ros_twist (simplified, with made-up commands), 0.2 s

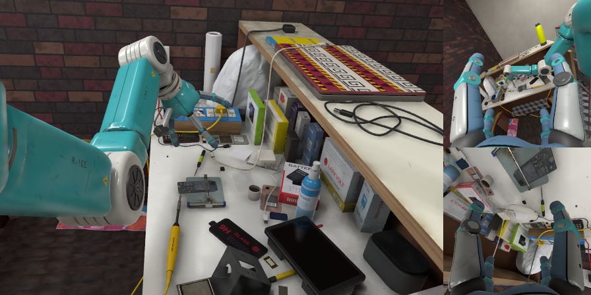R 586 -523 163, 32 -55 -78, 94 29 18, 126, tips 0 -73 123, 72 0 123, 0 72 123, -72 0 123. L 338 61 466, 8 -99 -7, -95 -10 30, 126, tips 0 73 123, 73 0 123, 0 -73 123, -73 0 123. Camera -131 -443 528, 85 -16 -51, -14 -99 7

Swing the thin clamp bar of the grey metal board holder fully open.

right_twist: {linear: {x: -0.032, y: -0.021, z: -0.090}, angular: {x: 0.77, y: 0.30, z: -0.61}}
right_gripper: {position: 0.126}
right_thumb: {thumb_x: 0.000, thumb_y: 0.000, thumb_z: 0.000}
right_index: {index_x: 0.000, index_y: 0.000, index_z: 0.000}
right_middle: {middle_x: 0.000, middle_y: 0.000, middle_z: 0.000}
right_ring: {ring_x: 0.000, ring_y: 0.000, ring_z: 0.000}
left_twist: {linear: {x: 0.000, y: 0.000, z: 0.000}, angular: {x: 0.00, y: 0.00, z: 0.00}}
left_gripper: {position: 0.126}
left_thumb: {thumb_x: 0.000, thumb_y: 0.000, thumb_z: 0.000}
left_index: {index_x: 0.000, index_y: 0.000, index_z: 0.000}
left_middle: {middle_x: 0.000, middle_y: 0.000, middle_z: 0.000}
left_ring: {ring_x: 0.000, ring_y: 0.000, ring_z: 0.000}
